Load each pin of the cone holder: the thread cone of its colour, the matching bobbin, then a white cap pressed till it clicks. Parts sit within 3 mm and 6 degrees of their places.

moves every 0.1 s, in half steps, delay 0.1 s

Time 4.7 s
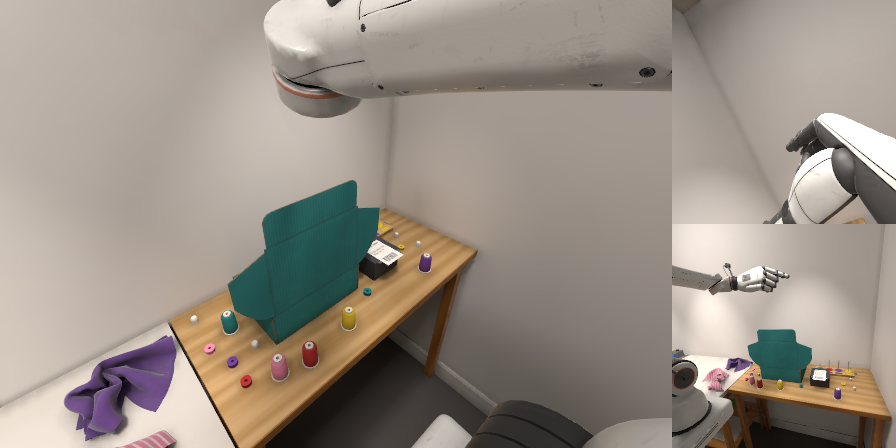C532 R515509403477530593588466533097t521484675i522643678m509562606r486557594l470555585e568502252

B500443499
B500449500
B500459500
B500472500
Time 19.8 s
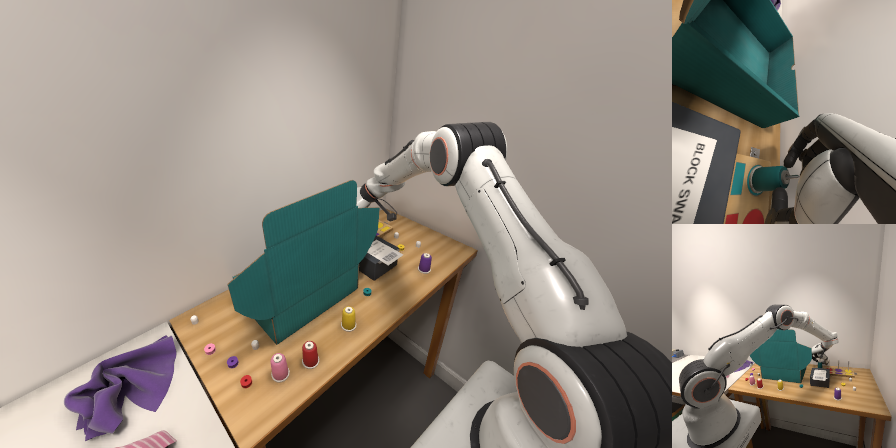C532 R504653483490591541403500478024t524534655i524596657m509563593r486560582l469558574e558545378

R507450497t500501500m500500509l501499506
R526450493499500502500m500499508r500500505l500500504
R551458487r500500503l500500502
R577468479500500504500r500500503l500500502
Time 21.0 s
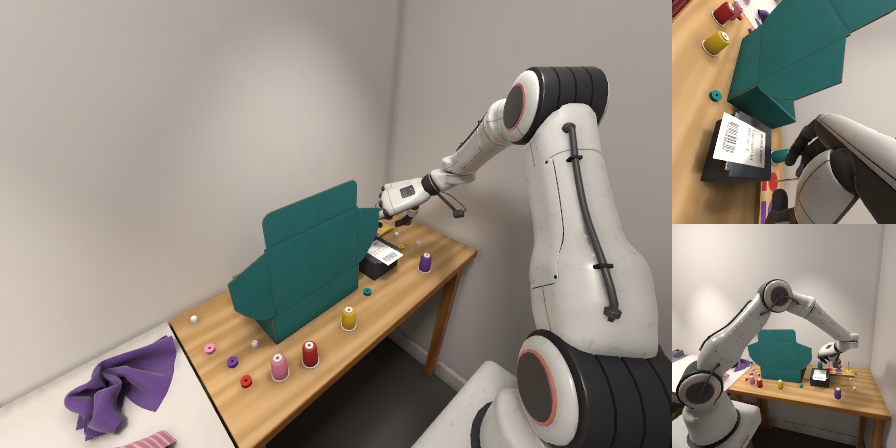C532 R546637466483588545403492479024t524535654i524598657m509562605r486557594l470555584e579524364

R554500406502506504500
R525504400501504503500
R496506401
R466510403497500498500
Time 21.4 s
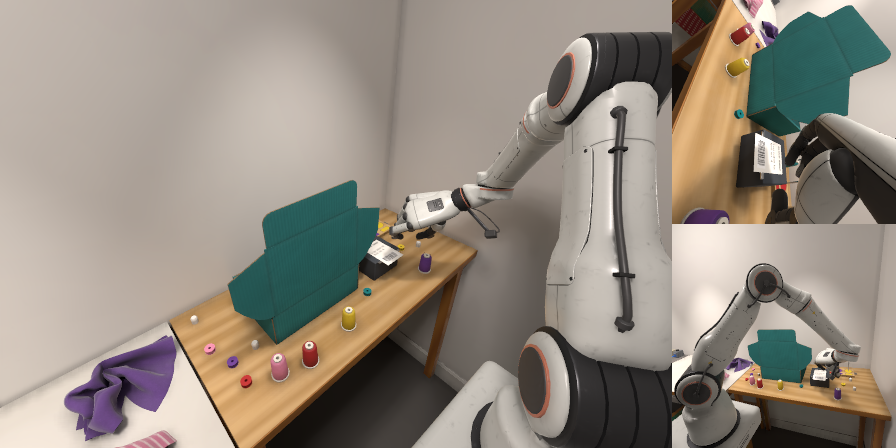C532 R557638445481585549402488482024t524535654i524598657m509562605r486557594l470555584e584512350

R442510407493500496500
R426510414493498493500
R420510424493496493500
R418510428492494495500
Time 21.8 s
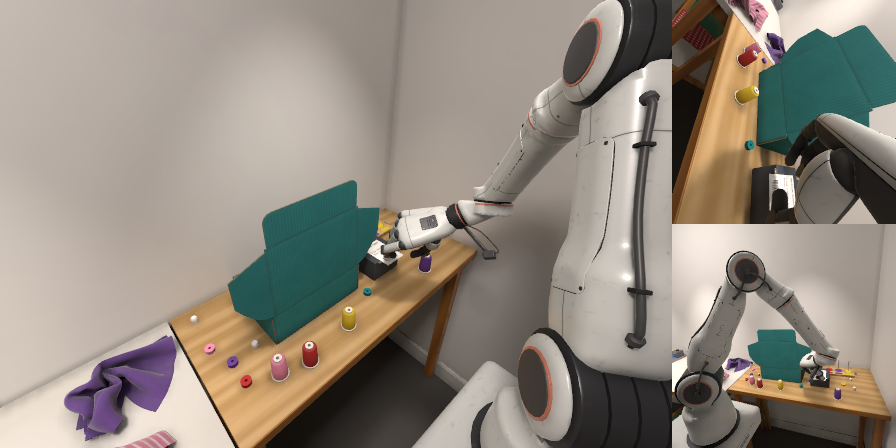C532 R547640428483587546402490482024t524535654i524598657m509562605r486557594l470555584e579507343

R417510429492492495500
R417508429493492493500
R417508429494492494500
R419508430494492494500
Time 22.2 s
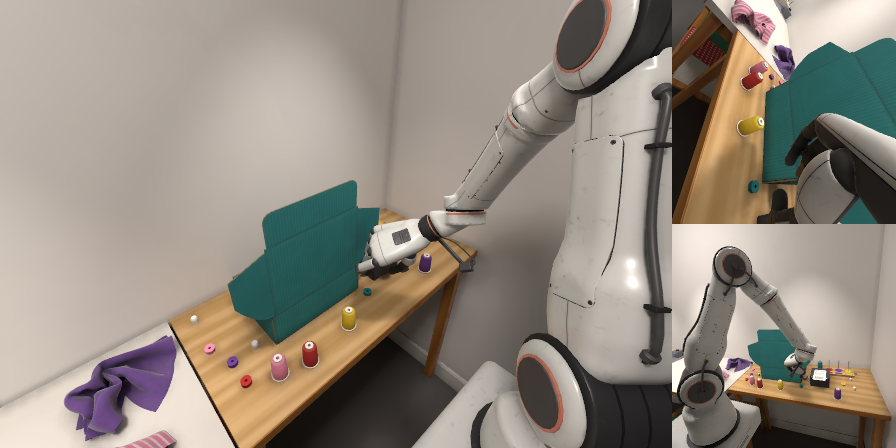C532 R529642412486590541402495478024t524535654i524598657m509562605r486557594l470555584e571502335

R423510431494492494500
R434508440496492495500
R450508452497492498500
R471514470
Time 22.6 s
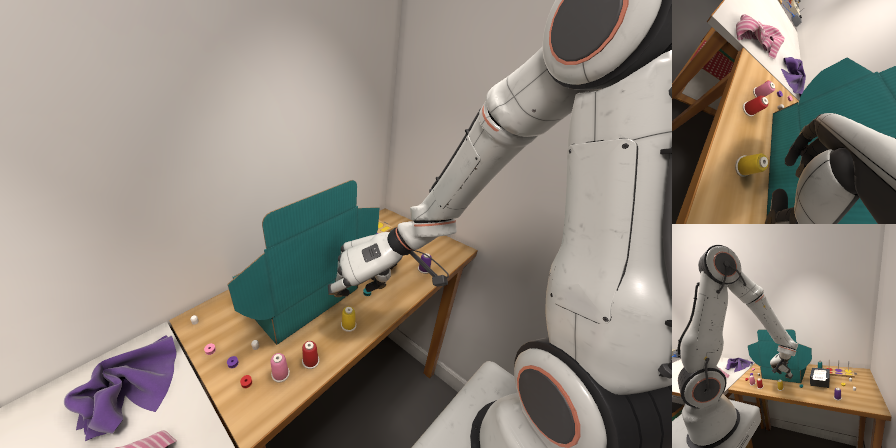C532 R513645398490592537404500473024t524535654i524598657m509562605r486557594l470555584e564500329

R489518488
R498512496499500502500
hold
hold
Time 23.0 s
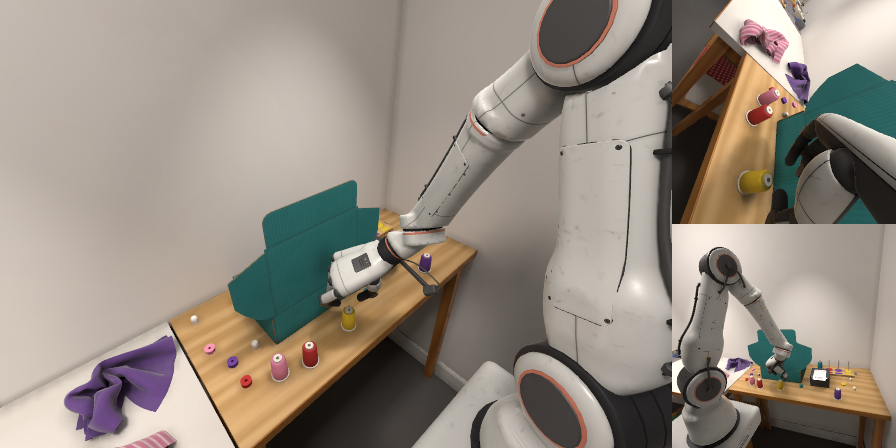C532 R509648394490593536404500472024t524535654i524598657m509562605r486557594l470555584e562501330

hold
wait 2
R502500501
hold
R502500501
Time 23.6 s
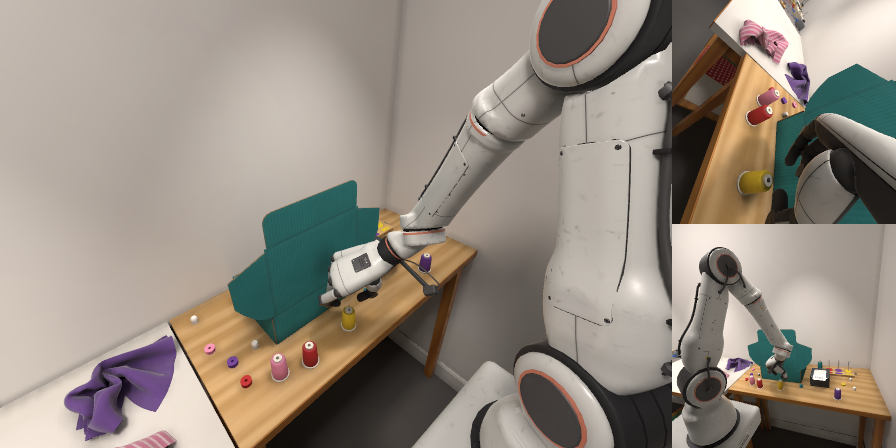C532 R509648394489593536404500472024t524535654i524598657m509562605r486557594l470555584e562501330

hold
hold
hold
R499516502
R498532503
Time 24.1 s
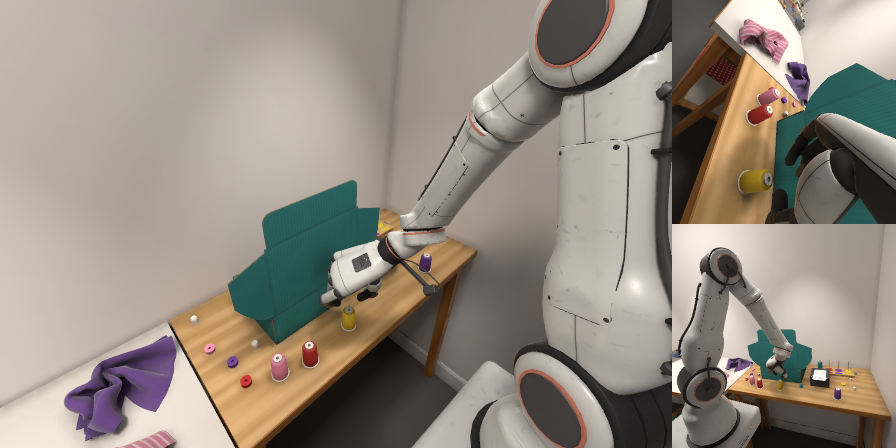C532 R509648394489593536404500472024t524535654i524598657m509562605r486557594l470555584e562501330

R498540503
R500536500
R501528498
R501520498
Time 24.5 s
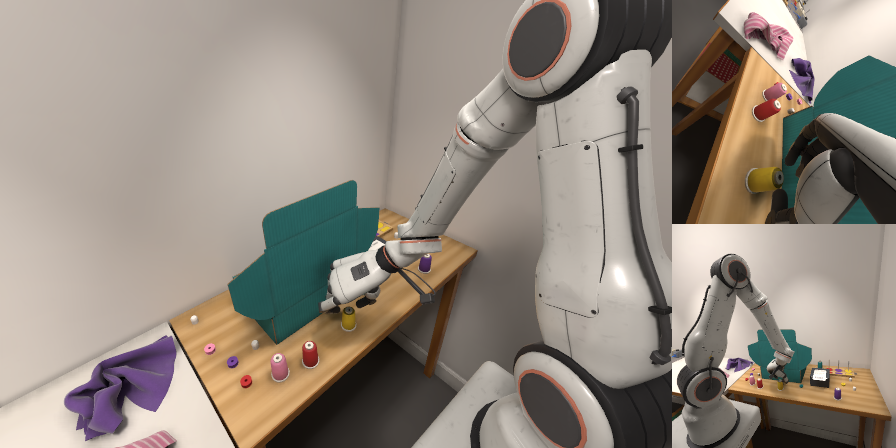C532 R508656395489593536404500472024t524535654i524598657m509562605r486557594l470555584e560505338

hold
R501502498
hold
hold
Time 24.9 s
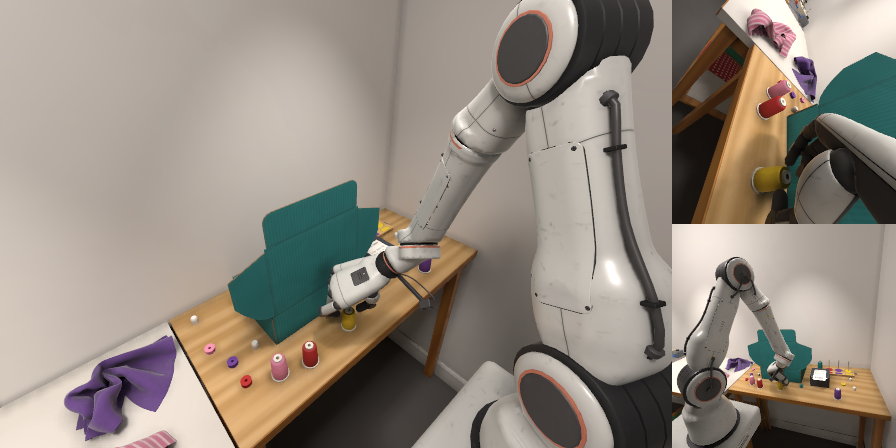C532 R508659395489593536404500472024t524535654i524598657m509562605r486557594l470555584e559506340

R501500498t501506500i501495500
R500502500
Ri501495500
Ri500495500
R501498498t499498500i500495500
